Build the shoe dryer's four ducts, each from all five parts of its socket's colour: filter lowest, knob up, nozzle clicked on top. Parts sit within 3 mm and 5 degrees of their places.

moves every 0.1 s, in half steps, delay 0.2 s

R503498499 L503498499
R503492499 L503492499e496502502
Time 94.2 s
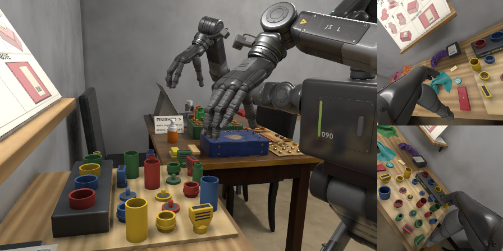C513 R499521502500600500416500445096t515488623i521606624m504606625r487607622l472604602e541528566 L522532390500600500583500555096t515512623i521394624m504394625r487393622l472396602e598504349

R504478500e502482504 L504478500e491508504
R504460500499500502500e508460507 L504460500499500502500e489504507
R507444500e513442510 L504446500e489496514
R505444499e517434510 L504444500e488488516
R503444499e517434510 L503444499e491482515
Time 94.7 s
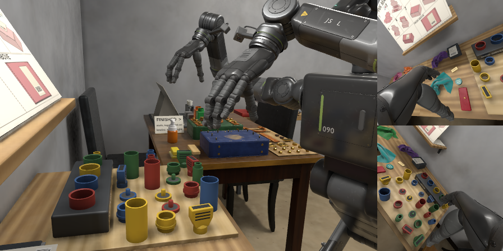C513 R500515503500600500417500445096t515488623i521606624m504606625r487607622l472604602e542521567 L523525390500600499583501555096t515512623i521394624m504394625r487393622l472396602e596504350

R501454498e514444508 L501456498e495480513
R501454498e512444507 L501456498e495478513
R499450497e512438507 L501454498e495478513
R501450498e512438507 L501452498e493480515
R500458496e509448505 L501460498e492486514
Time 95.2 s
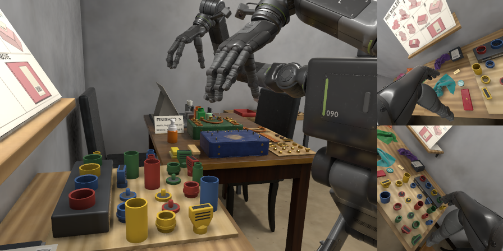C513 R500502503500600499416499445096t515488623i521606624m504606625r487607622l472604602e547504569 L523512390500600499583501555096t515512623i521394624m504394625r487393622l472396602e595499353

R500468496500500500500e501464503 L500470496501500498500e492494514
R499482497e498482499 Le490510513
Re498498499
hold
hold
